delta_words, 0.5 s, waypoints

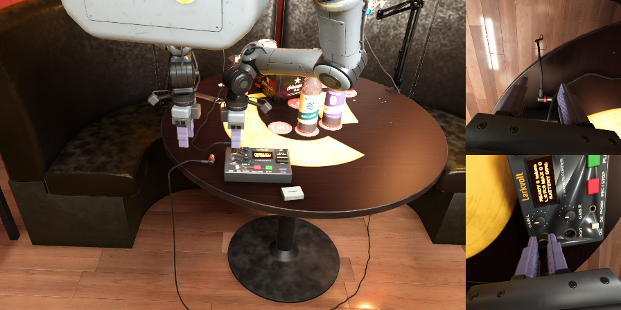R 16 674 1046, 0 100 0, -4 0 -100, 17. L -135 655 1036, 0 100 -1, 17 0 99, 50. Camera 1510, 1 57 82, 100 -1 0

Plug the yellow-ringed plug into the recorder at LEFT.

R up 1 tipaway 0 close 17 L left 1
